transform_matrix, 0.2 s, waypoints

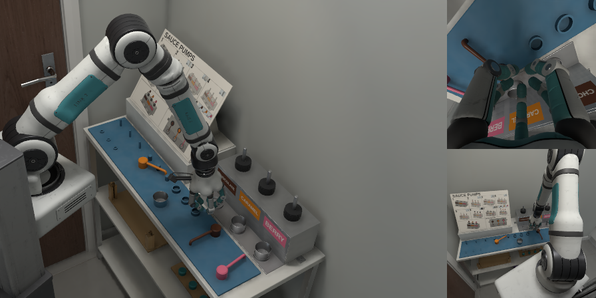R 466 -264 90, 11 -5 -99, 93 -34 12, 25, tips 0 -20 146, 21 -7 147, 12 17 146, -12 17 147, -21 -7 146. Base. Camera -564 -906 1330, 66 39 -64, 57 -82 9
matrix: 0.342 0.933 0.114 0.466 0.940 -0.339 -0.047 -0.264 -0.005 0.123 -0.992 0.090; gripper: 0.025; thumb: 0.000 -0.020 0.146; index: 0.021 -0.007 0.147; middle: 0.012 0.017 0.146; ring: -0.012 0.017 0.147; little: -0.021 -0.007 0.146
base: 0.000 0.000 0.000

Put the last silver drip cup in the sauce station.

matrix: 0.342 0.936 0.084 0.453 0.940 -0.341 -0.028 -0.216 0.003 0.088 -0.996 0.095; thumb: 0.000 -0.019 0.147; index: 0.019 -0.006 0.147; middle: 0.013 0.017 0.147; little: -0.019 -0.007 0.146
